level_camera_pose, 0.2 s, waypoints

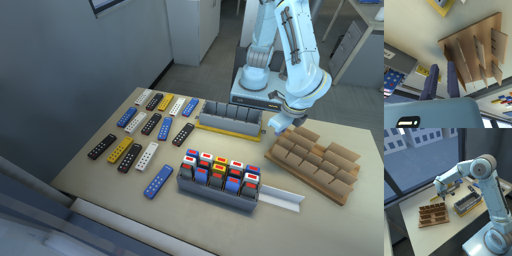R 292 475 394, 0 100 0, 84 0 55, 18. Base. Camera 624, -4 75 66, 100 5 0
R573619349500600500584500555018 B500500500

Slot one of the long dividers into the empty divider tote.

R583622337500600500578500562018
